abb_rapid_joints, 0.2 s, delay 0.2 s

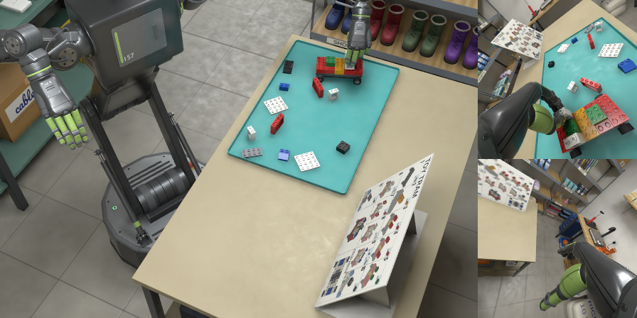R joints 6 114 31 117 -72 79 -142, 367 -325 1263, 0 0 -100, 100 0 0, 96, tips 15 -12 123, 21 106 124, 4 106 125, -13 107 122, -28 104 102. L joints 48 89 -68 54 140 -71 -91, 340 638 928, -2 -1 -100, -74 68 1, 10, tips 15 -34 124, 23 -60 125, 7 -59 125, -10 -43 56, -22 -41 51. Torso joints 456. Base. Camera 1391 -532 2323, -52 34 -78, 58 81 -3
T_ROB_R: MoveAbsJ [6.1,114.1,31.2,117.4,-72.5,79.0,-141.7], vmax, fine, tool0;
T_ROB_R: g_MoveTo 96.0;
T_ROB_R: Set_thumb [15.0,-12.1,123.1];
T_ROB_R: Set_index [21.1,105.7,124.2];
T_ROB_R: Set_middle [4.0,106.3,125.3];
T_ROB_R: Set_ring [-12.5,106.7,121.6];
T_ROB_R: Set_little [-28.1,104.4,102.2];
T_ROB_L: MoveAbsJ [47.6,89.0,-67.7,54.1,139.7,-71.3,-90.7], vmax, fine, tool0;
T_ROB_L: g_MoveTo 10.3;
T_ROB_L: Set_thumb [14.9,-34.2,124.0];
T_ROB_L: Set_index [23.0,-59.5,125.4];
T_ROB_L: Set_middle [6.8,-59.5,125.1];
T_ROB_L: Set_ring [-10.0,-43.2,55.8];
T_ROB_L: Set_little [-21.6,-41.4,51.1];
Set_torso [456.2];
Set_base [0.0,0.0,0.0];

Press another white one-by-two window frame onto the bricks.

T_ROB_R: Set_thumb [14.9,-12.0,123.1];
T_ROB_L: MoveAbsJ [47.2,87.7,-67.8,52.0,139.5,-72.5,-91.6], vmax, fine, tool0;
T_ROB_L: g_MoveTo 0.0;
T_ROB_L: Set_thumb [16.2,-52.1,117.0];
T_ROB_L: Set_index [21.5,-49.8,122.1];
T_ROB_L: Set_middle [5.5,-51.2,121.4];
T_ROB_L: Set_ring [-10.1,-43.5,55.5];
T_ROB_L: Set_little [-21.2,-41.3,51.1];
Set_base [0.0,-0.1,0.0];
